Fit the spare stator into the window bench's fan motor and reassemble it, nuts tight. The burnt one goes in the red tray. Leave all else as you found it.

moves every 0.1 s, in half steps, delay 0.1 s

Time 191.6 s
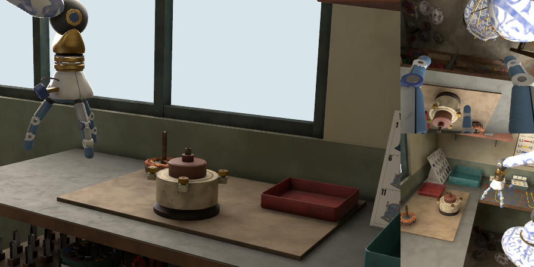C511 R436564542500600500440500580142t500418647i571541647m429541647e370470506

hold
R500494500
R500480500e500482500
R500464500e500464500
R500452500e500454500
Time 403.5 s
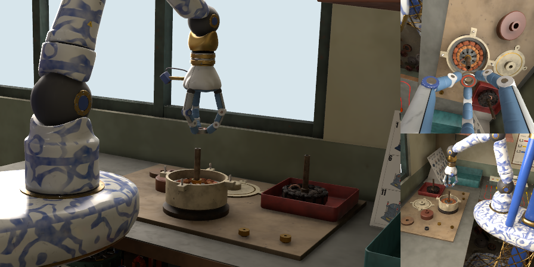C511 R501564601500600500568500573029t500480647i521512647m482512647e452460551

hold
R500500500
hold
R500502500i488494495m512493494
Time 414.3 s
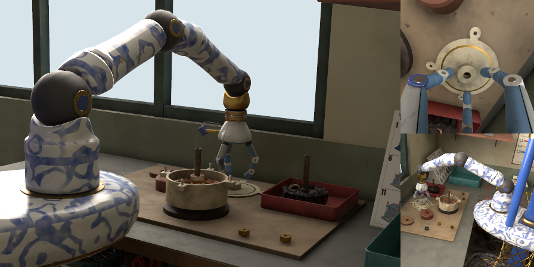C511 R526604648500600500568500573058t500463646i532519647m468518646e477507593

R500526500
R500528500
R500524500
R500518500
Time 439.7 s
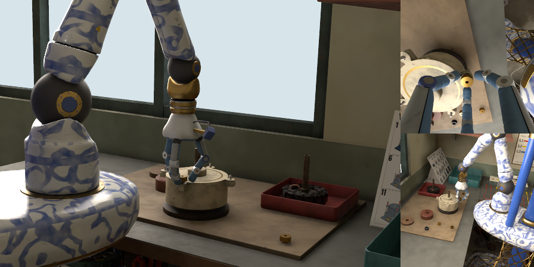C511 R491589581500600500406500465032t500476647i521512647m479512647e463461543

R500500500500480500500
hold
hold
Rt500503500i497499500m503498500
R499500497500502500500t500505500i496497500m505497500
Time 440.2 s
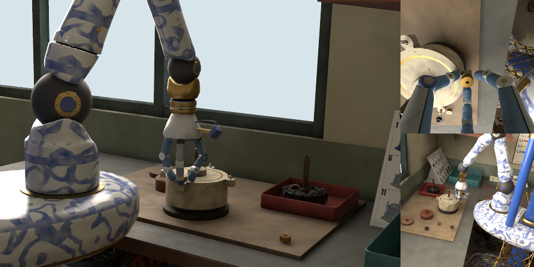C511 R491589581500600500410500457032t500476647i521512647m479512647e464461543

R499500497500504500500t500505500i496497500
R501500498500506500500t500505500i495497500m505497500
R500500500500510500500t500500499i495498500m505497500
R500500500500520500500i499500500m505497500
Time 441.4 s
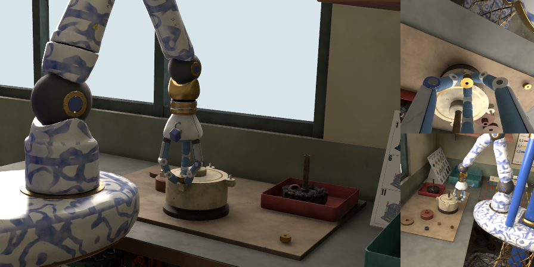C511 R492589581500600500439500579018t500482647i514509646m486509647e458460548

R501498498500614500500
R501498498500616500500
R501498498500616500500
R501498498500616500500
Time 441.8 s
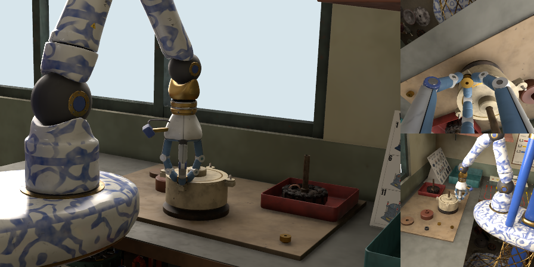C511 R492589581500600500518500598018t500482646i514509646m486509646e456460550

R501498498500616500500
R501498498500616500500
R501498498500614500500
R500498500500616500500i485489491m514488491
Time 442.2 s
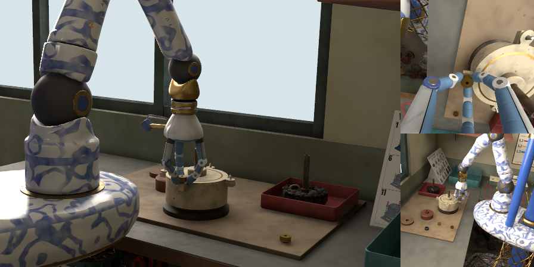C511 R492589581500600500586500551018t500482646i515509646m486509646e454461553

R500498500500616500500
R501498498500614500500
R501498498500614500500
R500498500499616497500
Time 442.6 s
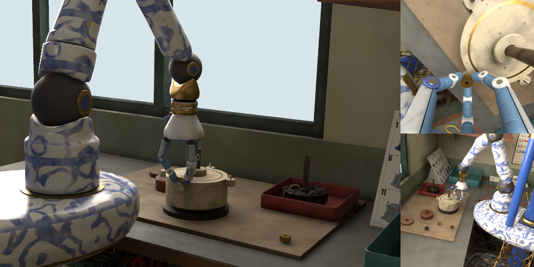C511 R492589581499600500595501470018t500482647i515508646m486509646e451461556

R500498500499614497500e477504521
R500498500500614500500
R502498501500616500500
R503498499500616500500m514487490
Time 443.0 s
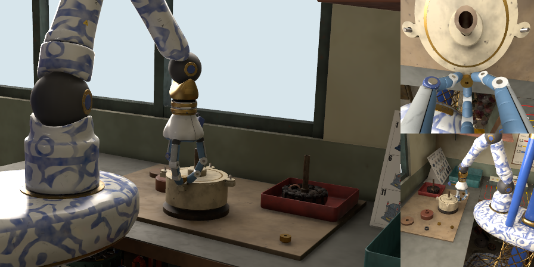C511 R492589581499600500541500409018t500482647i515508646m486509647e447462561

R502498501501616498500
R502498501499608497500
R502496501498568499500
hold
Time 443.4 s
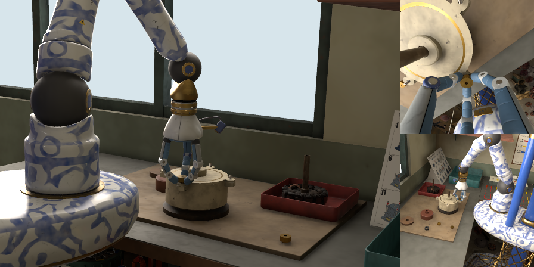C511 R492589581500600500464500407018t500482647i514508646m485508647e443464565

R503498499500504500500
hold
hold
R503496499500528500500
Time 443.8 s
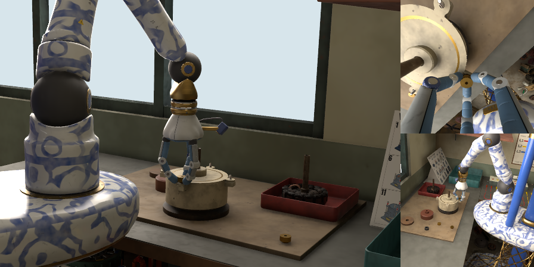C511 R492589581500600500459500409018t500482647i514508646m485508647e443464565

R503496499500558500500
R502498501500570500500
R502498501500568500500
R504496502500544500500i487489492
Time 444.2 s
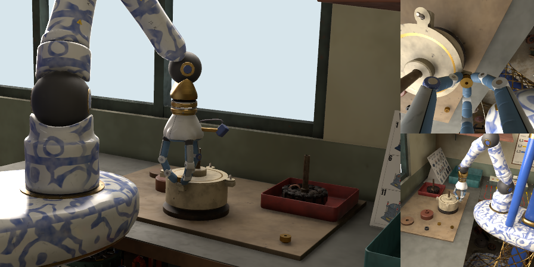C511 R492589581499600500427500432018t500482647i514508646m485508647e440465568

hold
hold
hold
R503498499t500507497i493494496m508493495
R503498499500496500500t500499500i499500500m501500500
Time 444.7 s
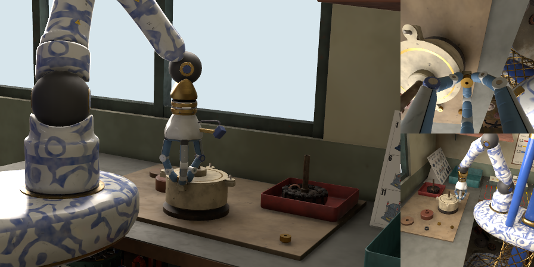C511 R492589581499600500418500442019t500482647i514509647m485509647e439466569

R503496499500492500500i501500500m499500500
R503498499500484500500t500498500i502500500m499500500
R503500499498448499500i502500499m499500499
R500500500498408499500t500497500i502501500m499501499
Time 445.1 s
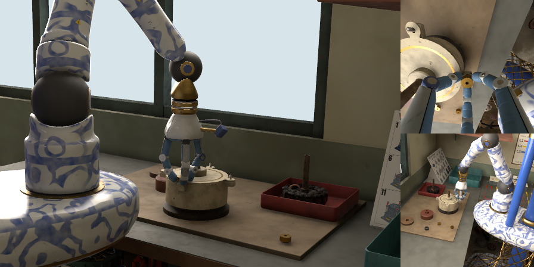C511 R492589581500600500430500429024t500480647i516510647m482510648e441465568

R500500500500388500500t500496500i505503500m497503499
R498500499502386501500i504502500m497502499
R500500500500386500500
R500498500500386500500m499500500
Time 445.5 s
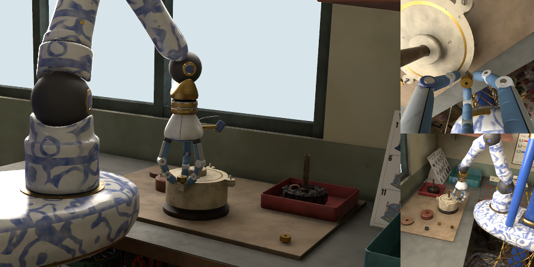C511 R492589581500600500504500400032t500476647i520512647m479512646e446463562

R500498500500384500500
R498500499499388502500
R498500499499388502500
R500500500500386500500
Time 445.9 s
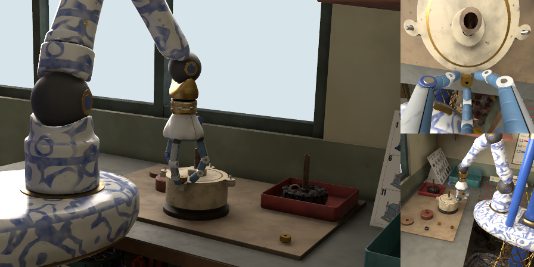C511 R492589581500600500577500436032t500476647i520512647m479512646e450461557

R500500500502386501500
R500500500499388502500
R500500500499388502500
R500500500500386500500
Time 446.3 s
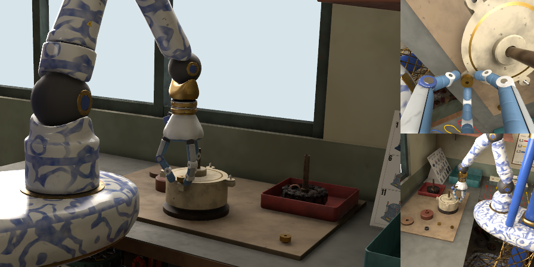C511 R492589581500600500599500513032t500476647i520512647m479512646e453461554

R498500499500386500500
R499498502500384500500e508498490
R499498502499386502500
R500500500499386502500
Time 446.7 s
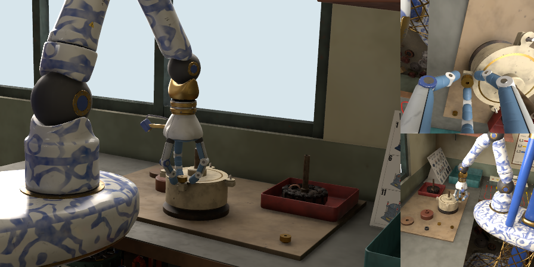C511 R492589581500600500556500583032t500476647i520512647m479512646e455460552

R500500500500386500500
R500500500502388501500
R498500499500386500500
R500500500500386500500
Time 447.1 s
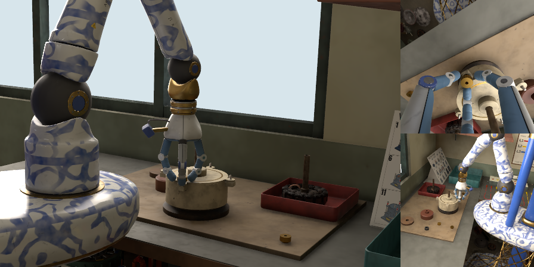C511 R492589581500600500477500597032t500476647i520512647m479512646e458460549

R499500502500386500500
R500500500500386500500
R500500500500386500500
R498500499500394500500
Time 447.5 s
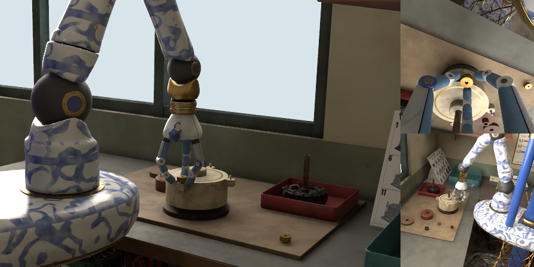C511 R491589581500600500412500547032t500476647i520512647m479512646e461460546

R500500500500434500500
R500498500500474500500
R500498500500496500500
hold
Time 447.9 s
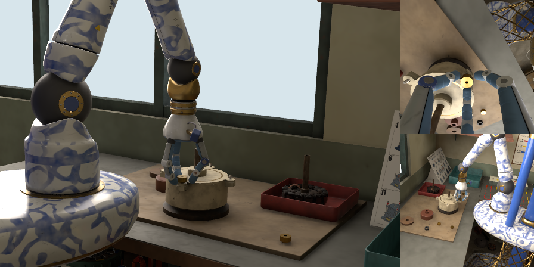C511 R491589581500600500402500519032t500476647i520512647m479512646e462460545

Rt500503500i498499500m502499500
R500502500t500505500i496497500m504498500
R499502502500502500500t500505500m504498500
R499500502500504500500t500505500i496497500m504498500
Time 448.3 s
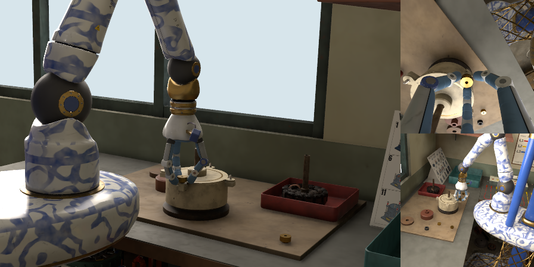C511 R491589581500600500402500520025t500479647i518510647m482511646e462460545

R500500500500506500500t500500499i495498500m504498500
R500500500500510500500t500500499i499500500m504498500
R500500500500518500500m504497500
R500500500500552500500m504497500
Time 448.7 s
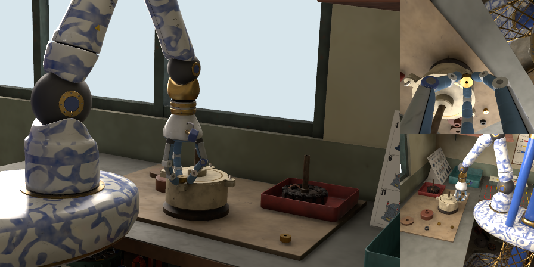C511 R491589581500600500404500527022t500479647i517509647m486509647e461460545

R500502500500588500500t500504498i494497497m503497498
R500502500500606500500t500509496i488493494m508493494
R501502498500612500500t500514494i483490491m513490491
R501500498500610500500m514489491e483500518
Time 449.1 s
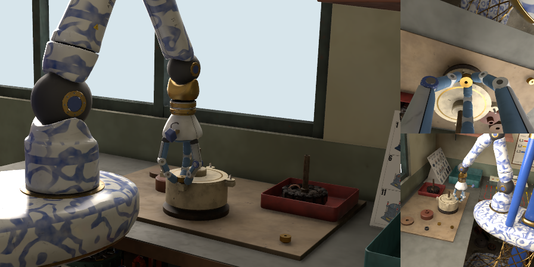C511 R491590581500600500445500583018t500480646i514509646m487509646e459460548

R499500497499612502500
R499500497499612502500i486490492
R499500497500610500500i487490492
R496500498500610500500
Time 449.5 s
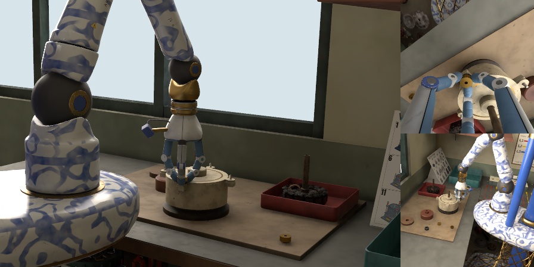C511 R492590581500600500523500597018t500481646i513509646m487509646e456460551

R496500498500610500500
R496500498500610500500
R496500498500612500500i487489492m514488491
R495500497499610502500
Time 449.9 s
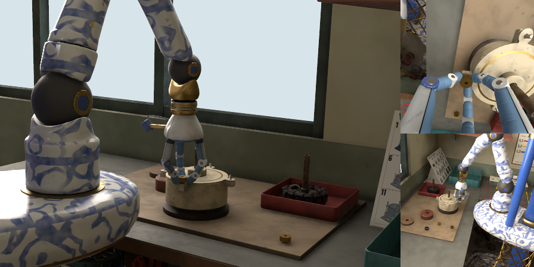C511 R492590581500600500587499550018t500481646i513509646m487509646e454461553

R494500499499610502500
R496500500500610500500
R496500500500604500500
R496500500500566500500m514486490
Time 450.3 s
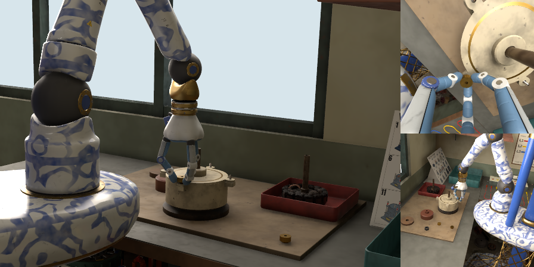C511 R492590581500600500597500474018t500481646i513509646m487509646e451461556

R495500502500524500500
hold
hold
R495500502499536502500
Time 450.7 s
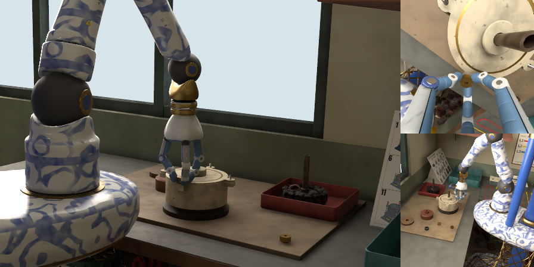C511 R492590581500600500593500463018t500481646i513509646m487509646e451461556

R495500502499574502500
R495500502500590500500
R496500503500592500500
R496498503500592500500i488488492m513486490
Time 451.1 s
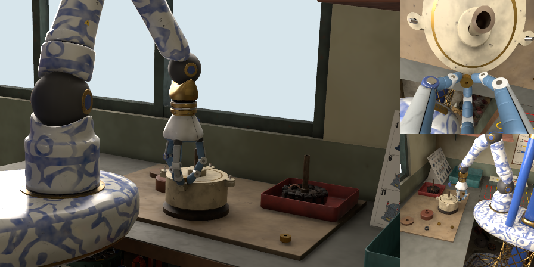C511 R492590581500600500557500418018t500481646i513509646m487509646e448462559

R498498504500592500500
R498500504500592500500e478508524
R498500504500592500500
R500500504500592500500
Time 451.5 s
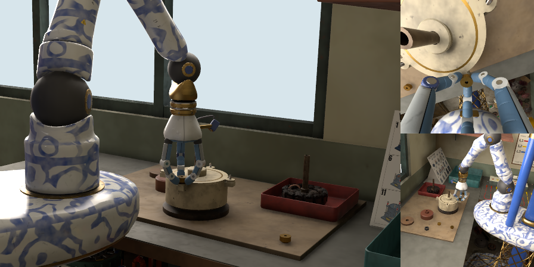C511 R491590581500600500492500400018t500481646i514509646m487508646e444463563

R501498503500586500500
R501498503500554500500
hold
hold
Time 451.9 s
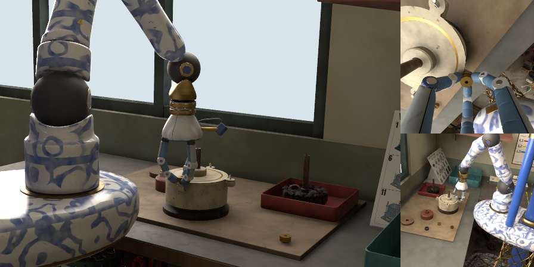C511 R491590581500600500453500412018t500481646i514509646m487508646e442464566

R501500503498500499500
hold
hold
R503500504500524500500
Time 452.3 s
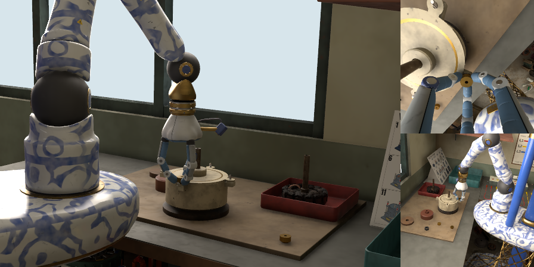C511 R491590581500600500452500412018t500481646i514509646m487508646e441464566

R501500503500552500500
R501500503500564500500
R501500503500562500500
R502498501500538500500
